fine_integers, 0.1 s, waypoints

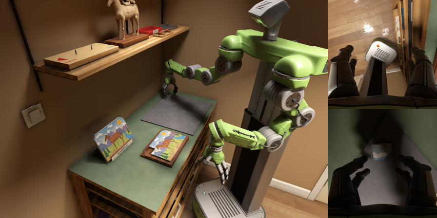R 218 -761 864, 0 7 -100, -100 6 0, 65, tips 18 -41 146, 18 40 147, -18 41 147, -18 -40 147. L 356 180 909, 0 0 -100, 49 -87 0, 126, tips 18 74 147, 18 -74 147, -18 -74 147, -18 74 147. Base. Camera 801 750 1680, -28 -81 -52, -95 32 1
21827,-76127,86392,-21205,22492,727,6512,1846,-4063,14647,1842,4049,14657,-1842,4056,14661,-1842,-4020,14684,35625,17964,90871,-30365,-7988,-53,12610,1842,7400,14658,1842,-7406,14654,-1842,-7407,14654,-1842,7408,14654,0,0,0

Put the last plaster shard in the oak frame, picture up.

21715,-76532,85566,-21290,22648,627,6538,1846,-4054,14649,1842,4117,14647,-1842,4085,14690,-1842,-4053,14714,35675,18017,90837,-30362,-7985,-47,12610,1842,7401,14657,1842,-7408,14653,-1842,-7408,14653,-1842,7409,14653,2,-102,0
